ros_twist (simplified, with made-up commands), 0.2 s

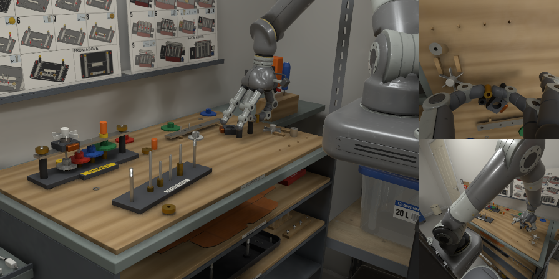R 526 -243 945, 2 7 -100, 22 97 8, 11, tips 0 -20 157, 30 109 169, 0 14 160, -30 114 166. Base. Camera -183 1071 1375, 53 -79 -32, -82 -57 4

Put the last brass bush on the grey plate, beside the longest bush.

twist: {linear: {x: -0.011, y: 0.158, z: 0.087}, angular: {x: 0.00, y: -0.01, z: -0.26}}
gripper: {position: 0.000}
thumb: {thumb_x: 0.000, thumb_y: 0.000, thumb_z: 0.000}
index: {index_x: 0.000, index_y: 0.000, index_z: 0.000}
middle: {middle_x: 0.000, middle_y: 0.000, middle_z: 0.000}
ring: {ring_x: 0.000, ring_y: 0.000, ring_z: 0.000}
cmd_vel: {linear: {x: 0.000, y: 0.000}, angular: {z: 0.00}}
